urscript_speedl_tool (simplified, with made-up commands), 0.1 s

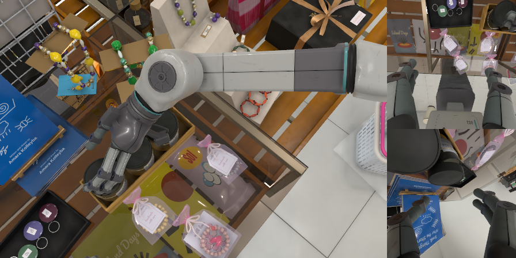R -176 609 157, -64 63 -44, 26 -37 -89, 84, tips 0 -51 146, 12 50 147, -12 50 146. L -182 500 -66, 0 100 0, 67 0 74, 126, tips 0 75 145, 12 -74 147, -12 -74 147. Camera 742, 1 94 35, 100 -1 0

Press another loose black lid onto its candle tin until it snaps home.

right: speedl(in_tool([0.000, 0.000, 0.000, 0.00, 0.00, 0.00]), a=5)
right: rq_move(84)
right: set_thumb([0.000, 0.000, 0.000])
right: set_index([0.000, 0.000, 0.000])
right: set_middle([0.000, 0.000, 0.000])
left: speedl(in_tool([0.000, 0.000, 0.000, 0.00, 0.00, 0.00]), a=5)
left: rq_move(0)
left: set_thumb([0.000, 0.000, 0.000])
left: set_index([0.000, 0.000, 0.000])
left: set_middle([0.000, 0.000, 0.000])
